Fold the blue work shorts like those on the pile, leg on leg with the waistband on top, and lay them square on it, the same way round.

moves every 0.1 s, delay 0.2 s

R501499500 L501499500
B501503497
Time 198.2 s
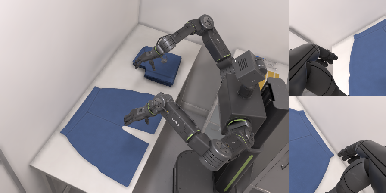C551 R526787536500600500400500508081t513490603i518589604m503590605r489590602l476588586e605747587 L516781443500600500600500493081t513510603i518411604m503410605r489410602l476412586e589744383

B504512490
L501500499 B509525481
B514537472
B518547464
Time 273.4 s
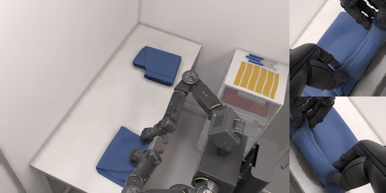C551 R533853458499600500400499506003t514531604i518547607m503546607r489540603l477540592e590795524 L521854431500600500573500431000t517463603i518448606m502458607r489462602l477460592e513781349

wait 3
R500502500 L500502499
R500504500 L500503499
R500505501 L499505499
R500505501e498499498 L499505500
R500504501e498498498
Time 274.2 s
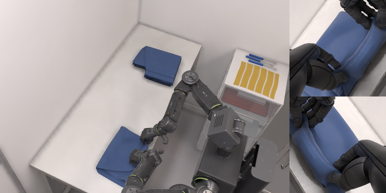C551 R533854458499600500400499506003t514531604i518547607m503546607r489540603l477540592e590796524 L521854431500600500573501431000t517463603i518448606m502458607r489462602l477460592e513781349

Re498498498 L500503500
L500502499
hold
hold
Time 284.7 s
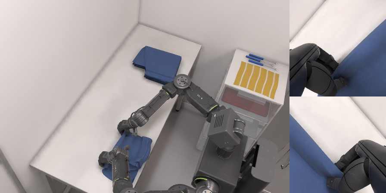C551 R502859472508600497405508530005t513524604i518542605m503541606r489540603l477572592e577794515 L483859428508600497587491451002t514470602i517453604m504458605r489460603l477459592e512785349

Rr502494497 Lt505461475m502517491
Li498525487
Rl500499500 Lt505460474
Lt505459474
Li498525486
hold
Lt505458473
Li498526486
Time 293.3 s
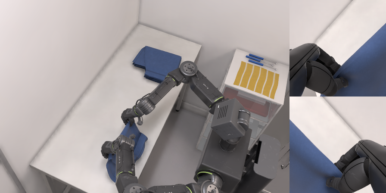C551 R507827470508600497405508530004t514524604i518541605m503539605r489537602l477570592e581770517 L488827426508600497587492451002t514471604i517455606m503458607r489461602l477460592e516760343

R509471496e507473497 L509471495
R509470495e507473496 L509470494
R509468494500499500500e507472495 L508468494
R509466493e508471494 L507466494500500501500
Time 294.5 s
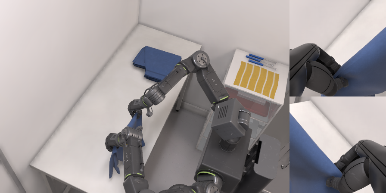C551 R515799463507600497404507526004t514524604i518541605m503539605r489537602l477570592e589746511 L493799420505600498586495449002t514471604i517455606m503458607r489461602l477460592e523750333

R511482474e499480482 L501482479501505502500
R511484469500501500500e498477478 L499483476501506502500
R511485465500503501500e496474472 L497485473501507502500
R511486461501504501500e495474469 L496486471501508502500
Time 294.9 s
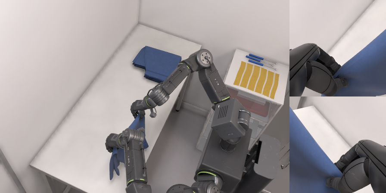C551 R518793455506600497404507526004t514524604i518542605m503539605r489537602l477570592e589739506 L493793414502600499584497445002t515471604i517455606m503458607r489461602l477460592e526751327

R511488460501504501500e494475466 L496488470501508502500
R511490459500504501500e496474463 L496490470501508502500
R511492461500504501500e497477464 L497492472501508502500t505458472
R512494463e496482466 L499494474501508502500
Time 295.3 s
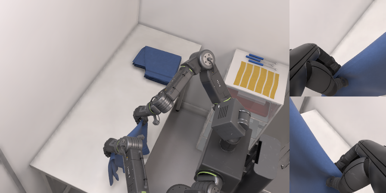C551 R521790443505600498405506530004t514524604i518542605m503539605r489537602l477570592e588731496 L492790405500600500579500438002t515471604i517455606m503458607r489461602l477460592e530754318

R512496466500503500500e495487470 L500495475501507502500
R512497467500503500500 L501496477501507502500
R512497468 L501497478501506502500i498527485
R512498469500502501500 L502497479501506502500
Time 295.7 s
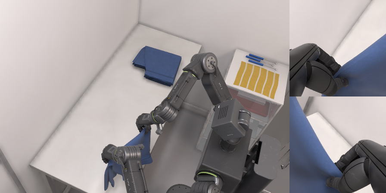C551 R524788433505600498406505533004t514524604i518542605m503539605r489536602l477570592e588726488 L491788398498600501574502433002t515471604i517455606m503458607r489461602l477460592e533758312

R512498470500502501500 L502497479501506501500
R511498471500502501500 L502498480501506501500
R511498473500502500500i495472483 L503498481501505501500
R511498474500502500500 L503498483501505501500
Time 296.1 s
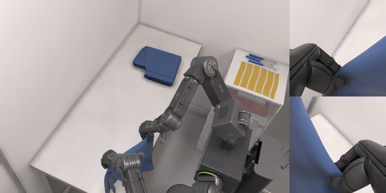C551 R527788422504600498407504535004t514524604i518542605m503539605r489536602l477570592e586723478 L491788390497600503568505427002t515471604i517455606m503458607r489461602l477460592e537764305

R511499475 L503498484501504501500
R510499477500502501500t506546471 L503498485501504501500
R509499478 L503498485501504501500
R509499480 L503498486501504501500
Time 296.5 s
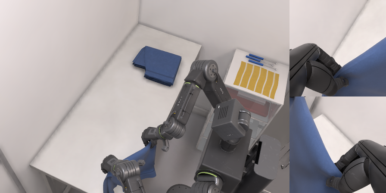C551 R530788414504600498407504537004t514524604i518542605m503539605r490536602l477570592e585722471 L492788385496600505565506424002t516471604i517455606m503458607r489461602l477460592e540768301

R509499481499501500500 L503499488500504501500
R509499483499501500500 L503499489500503501500
R507499486 L502499491500503501500
R507499488500501500500 L502498492
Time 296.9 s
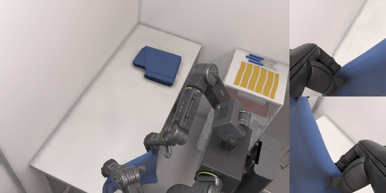C551 R532788408503600498408503539004t514524604i518542605m503539605r490536602l477570592e585721467 L493787381495600506562508422002t516471604i517455606m503458607r489461602l477460592e542771299

R505499492
hold
R503499499 L501499499500500500500
hold
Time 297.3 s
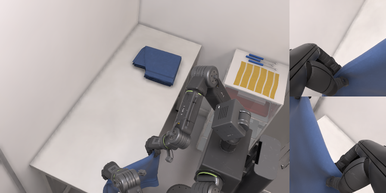C551 R533787404503600499408503540004t514524604i518542605m503539605r490536602l477570592e584721463 L493787378494600506560508420002t516471604i517455606m503458607r489461602l477460592e544773298

hold
hold
hold
hold
hold
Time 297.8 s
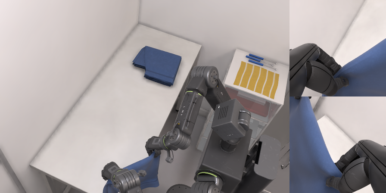C551 R533787404503600498408504540004t514524604i518542605m503539605r490536602l477570592e584721463 L493788378495600506559508420002t516471604i517455606m503458607r489461602l477460592e544773297

hold
hold
B500500499
B504497494
B510493484
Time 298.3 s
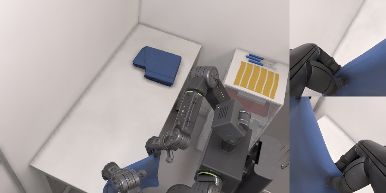C551 R533787404503600498408504540004t514524604i518542605m503539605r490536602l477570592e584721463 L493788378495600506559508420002t516471604i517455606m503458607r489461602l477460592e544773297

B516488473
B522483462
B528477452
Lt504458472 B533473443
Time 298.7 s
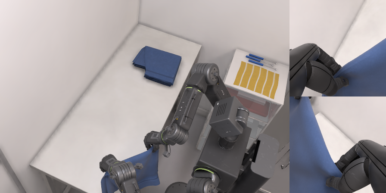C551 R531787413503600499411503545004t514524604i518542605m503539605r490536602l477570592e584721468 L489787390495600507555509417001t516471604i517455606m503458607r489461602l477460592e538773305

B537469435
B541466428
B544463423
R503499501 B546461419
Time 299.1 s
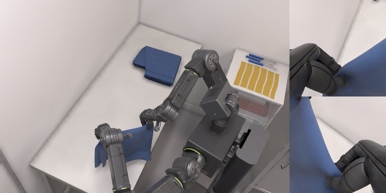C551 R526787451503600498421504562004t514524604i518542605m503539605r490536602l477570592e590721495 L481788436496600507538508408001t517471604i517455606m503458607r489461602l477460592e510773345

B547459417
B547459416
B547460417
B546461419
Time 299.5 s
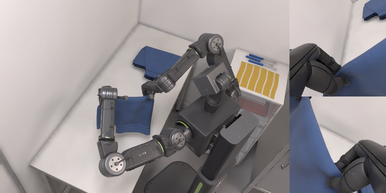C551 R529788491502600497436504576004t513524604i518542605m503539605r490536602l477570592e599721517 L481788485498600508518508402001t517470604i517455606m503459607r489461602l477460592e494773383

B543463423
B540466429
B537470435
B533473443
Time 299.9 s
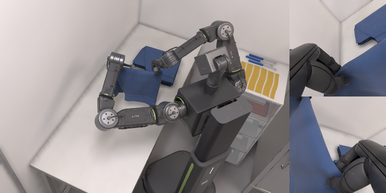C551 R544788536501600496457504590004t513524604i518542605m503539605r490536602l477570592e620721547 L496788543500600508492508401001t518470604i517455606m503459607r489462602l477460592e482773448

B527478452
B522483463
B516488473
B509493484
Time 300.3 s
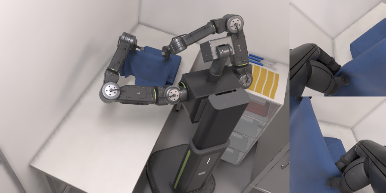C551 R557788560501600496470504595004t513524604i518542605m503539605r490536602l477570592e634721559 L511788574501600508478508403000t518470604i517455606m503459607r489462602l477460592e483773481

hold
hold
hold
hold
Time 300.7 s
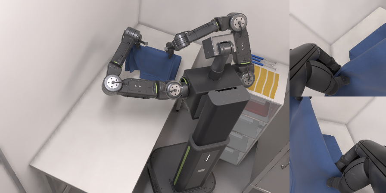C551 R560787564501600496473504596004t513524604i518542605m503539605r490536602l477570592e637721561 L515787579501600508475508403000t518470604i517454606m503459607r489462602l477460592e484773488

hold
hold
hold
hold
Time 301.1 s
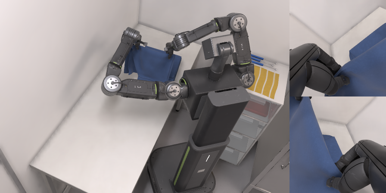C551 R560787564501600496473504596004t513524604i518542605m503539605r490536602l477570592e637721562 L514788579501600508476508403000t518470604i517454606m503459607r489462602l477460592e484773488

R501499498 L501499498500500500500
hold
hold
hold
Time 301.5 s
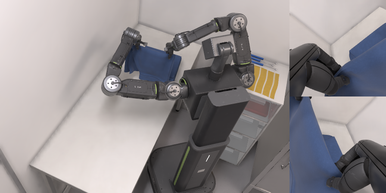C551 R560787564501600497473503596004t513524604i518542605m503539605r490536602l477570592e637721562 L514788578501600508475508403000t519470604i517454606m503459607r489462602l477460592e484773488

hold
hold
hold
hold
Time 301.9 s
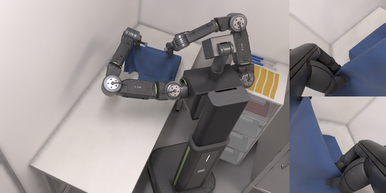C551 R560788564501600497473504596004t513524604i518541605m503539605r490536602l477570592e637721562 L514788578502600508475508403000t519470604i517454606m503459607r489462602l477460592e484773488

hold
hold
hold
hold
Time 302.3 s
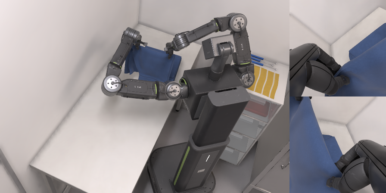C551 R560788564501600497473504596004t513524604i518541605m503539605r490536602l477570592e637721562 L514788578502600508475508403000t519470604i517454606m503459607r489462602l477460592e484773488

hold
hold
hold
hold
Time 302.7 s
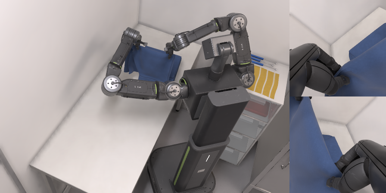C551 R560788564501600497473504596004t513524604i518541605m503539605r490536602l477570592e637721562 L514788578502600508475508403000t519470604i517454606m503459607r489462602l477460592e484773488

hold
hold
hold
hold
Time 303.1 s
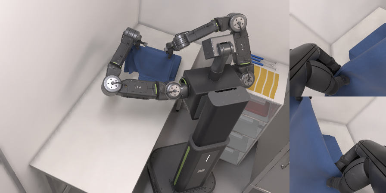C551 R560788564501600497473504596004t513524604i518541605m503539605r490536602l477570592e637721562 L514788578502600508475508403000t519470604i517454606m503459607r489462602l477460592e484773488

hold
hold
hold
hold
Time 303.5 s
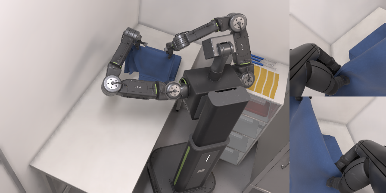C551 R560788564501600497473504596004t513524604i518541605m503539605r490536602l477570592e637721562 L514788578502600508475508403000t519470604i517454606m503459607r489462602l477460592e484773488

hold
hold
hold
hold
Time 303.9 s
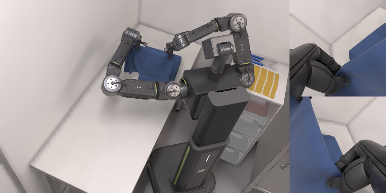C551 R560788564501600497473504596004t513524604i518541605m503539605r490536602l477570592e637721562 L514788578502600508475508403000t519470604i517454606m503459607r489462602l477460592e484773488

hold
hold
hold
hold
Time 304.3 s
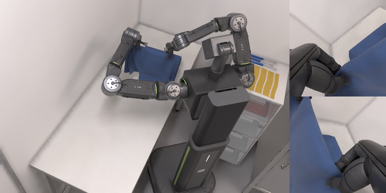C551 R560788564501600497473504596004t513524604i518541605m503539605r490536602l477570592e637721562 L514788578502600508475508403000t519470604i517454606m503459607r489462602l477460592e484773488

hold
hold
hold
hold
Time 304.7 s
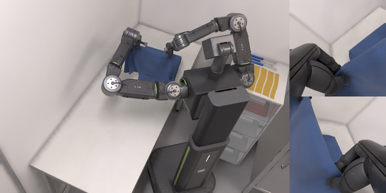C551 R560788564501600497473504596004t513524604i518541605m503539605r490536602l477570592e637721562 L514788578502600508475508403000t519470604i517454606m503459607r489462602l477460592e484773488

hold
hold
R504500502 L502499503
R506501504 L503500505501499500500
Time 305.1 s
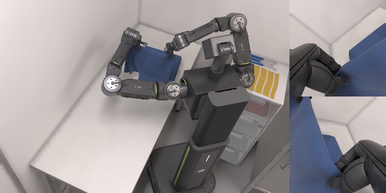C551 R560788564501600497473504596004t513524604i518541605m503539605r490536602l477570592e637721562 L514788578502600508475508403000t519470604i517454606m503459607r489462602l477460592e484773488

R507501507 L505501508
R508502508e505505510 L506501510
R508502509500501500500e505503508 L507502511500500501500
R509503509e506501505 L508502512
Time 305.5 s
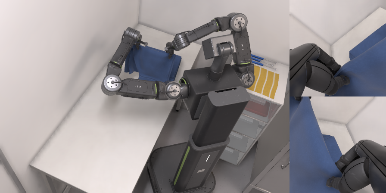C551 R561788566501600497473503596004t513524604i518542605m503539605r490536602l477570592e638721563 L515788580502600509476509403000t519470604i517454606m503459607r489462602l477460592e484772489

R509503511500502500500e506498500 L508504513
R510504511e507497498 L509504514500501500500
R510505513500502500500e506498500 L509505514
R510506513500502500500 L509505515499501500500
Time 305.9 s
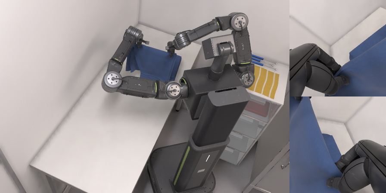C551 R563789569501600496475504597004t513524604i518542605m503539605r490536602l477570592e640721564 L517789584501600508475508404000t519470604i517454606m503459607r489462602l477460592e484770493

R511507514500502500500 L509506516
R511507515500502500500 L509507517
R511508516500502500500 L509508517500501500500
R510509516500502500500 L509509517
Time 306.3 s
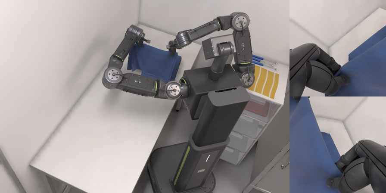C551 R565792574501600496477504597004t513524604i518542605m503539605r490536602l477570592e642721565 L520791589501600507474507404000t519470604i517454606m503459607r489462602l477460592e485768497

R510511516500503500500 L509511517499501500500
R510512516500503500500 L509512517
R510514516500503501500 L509514517
R510516516499503500500 L508515518499501501500
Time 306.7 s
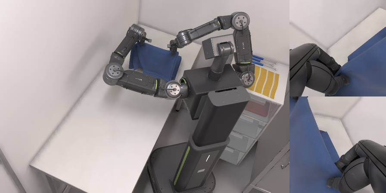C551 R567795579501600496479504598004t513524604i518542605m503539605r490536602l477570592e643723567 L522795594502600506472507404000t519470604i517454606m503459607r489462602l477460592e485766502

R509517516499503500500 L508517518
R508519517499504500500 L507519518499501501500
R508520517500504500500 L507521518499501500500
R508522517500505500500e497508508 L507521518499501500500e505498520
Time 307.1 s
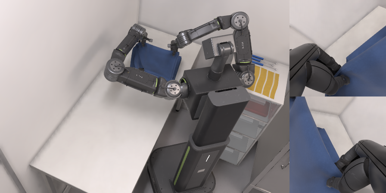C551 R570800584501600495483505598004t513524604i518542605m503539605r490536602l477570592e644725571 L524800600501600505471505404000t519470603i517454606m503459607r489462602l477460592e486765508

R508522517500504500500e496508508 L507522518499501501500e506498521
R508523518500505500500i495473483 L507522518499501501500e507498523
R509523518500505500500 L508523519499501501500
R509523518500505501500e499515516 L508523519498501500500
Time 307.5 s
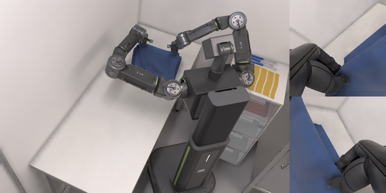C551 R571807590500600495488505599004t512524604i518541605m503539605r489536602l477570592e642727573 L526807605501600504470504405000t519470603i517454606m503460606r489462602l477460592e488765514

R509523518500505501500 L508523519499502500500
R509523519500505500500 L508522519498502501500
R509523519500505500500e501521519 L508522520i498528484
R509522519499505500500e504524522 L508522520499501501500
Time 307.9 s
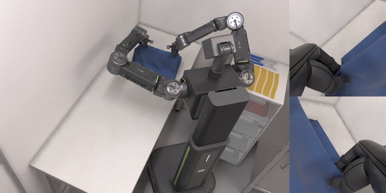C551 R573814596500600495493505600004t512524604i518541605m503539605r489537602l477570592e642732577 L528814611501600502468502405000t519470603i517454606m503460606r489462602l477460592e490766521

R509522519499505500500e504524521 L509522520499501500500
R509522519499505500500 L509522519499502500500
R509522519500505500500 L509521519498502501500
R509522518500505500500e503521516 L509521519
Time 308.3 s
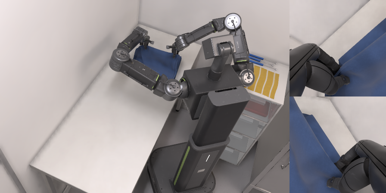C551 R575821602500600493498507600004t512524604i518541605m503539605r489537602l477570592e643738583 L530821618500600500466500406000t519469603i517454606m503460606r489462602l477460592e492767528

R509522518500505501500e506525518 L509520519499501501500
R509522518500505501500e506525518 L508520519499501501500
R509521518500505500500 L508520518499501500500
R509520518500504500500 L508519518499502501500
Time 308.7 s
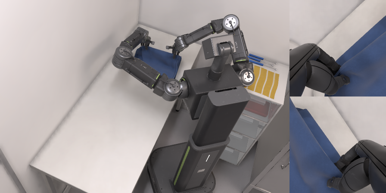C551 R577827607499600493503507600004t512524604i518541605m503539605r489537602l477570592e643742586 L532827623500600498465498407000t519469603i517454606m503460606r489462602l477460592e495769533

R508520517500504500500 L508519517
R508520517500504500500e503521511 L507519517499502501500
R508520517500505501500e506526513 L507518516
R509519517500505501500e507526513 L508518516498501501500
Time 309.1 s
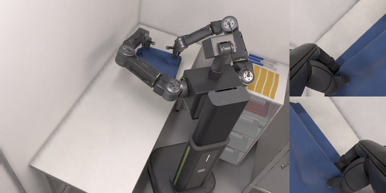C551 R579834614499600493508507599004t512524604i518541605m503539606r489537602l477570592e644750591 L534834629499600497463496407000t519469603i517454606m503460606r489462602l477460592e500773541

R509517516500505501500 L508516516
R508516516500504500500 L507515516499501501500
R508515515499504500500 L507514515499502500500
R507514515500504500500 L506513514
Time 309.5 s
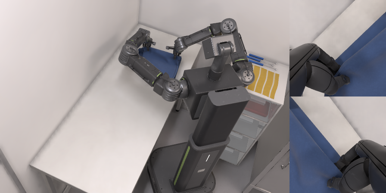C551 R581839619498600493513508599004t511524604i518541605m503540606r489537602l477570592e646756594 L536839635498600495462494408000t519469603i517454606m503460606r489462602l477460592e504776547

R507513514500504500500 L506511514
R507511514500503500500e504516506 L506510514499501501500t501459472
R507510514500503500500e506519507 L506509513
R507509514500503500500e507517506 L506507513
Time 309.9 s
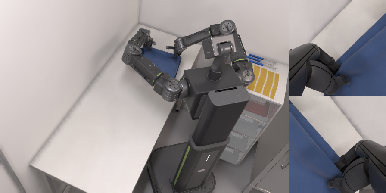C551 R583843624498600492517508598004t511524604i518541605m503540606r489537602l477570592e646760596 L537843640499600493460493409000t519469603i517454606m503460606r489462602l477460592e508780552

R507508513500503500500e505515505 L506506513
R507507512 L506505512500501500500
R506506512500502500500 L505504511
R506506511500502500500 L505505511
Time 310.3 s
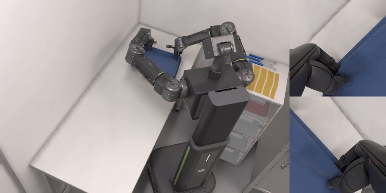C551 R584845628498600492519508598004t511524604i518541605m503540606r489538602l477570592e648764597 L539845644498600493459492409000t519469603i517454606m503460606r489462602l477460592e513783556

R505506510 L504505510500500501500
R504504509500502500500 L504504509500500501500
R504503506 Li498529484
R503502504 L503503504
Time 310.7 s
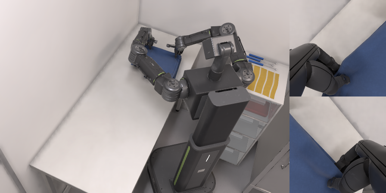C551 R585847631497600492521509597004t511524604i518541605m503540606r489538603l477570592e648766598 L540846647498600492458492409000t519469603i517454606m503460606r489462602l477460592e517785559

hold
L501503501
hold
hold
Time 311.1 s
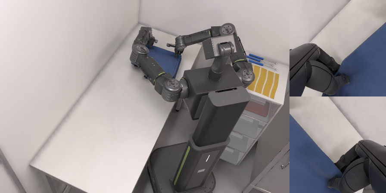C551 R586847632497600491522509597004t511524604i518540605m503540606r489538603l477570592e648767598 L540846648497600492458492410000t519469603i517453607m503460606r489462602l477460592e518785560

hold
R502501502t508546472 L501502501
R502500502t506536483i498485492m501495496r500503500l500502500 L501501502t498470484i499519491m501504496r499492502l497493502
R502499503t502507498i500510501m500518501r499522502l501504499 L501500503t495499500i500493500m500481502r498476503l496478503
R502498503t502481501i500532502m500530500r500534501l501506499 L502499504t493526502i500477500m500469501r499466501l500469500
R503497504t502474501i500535500m501533499r499533499l500507498 L502497503t493532501i500472499m501467499r501473499l502475498
R502496503t501471499i499530497m501521498r500520497 L503496502t495533498i500472496m501479497r502486498l502485497
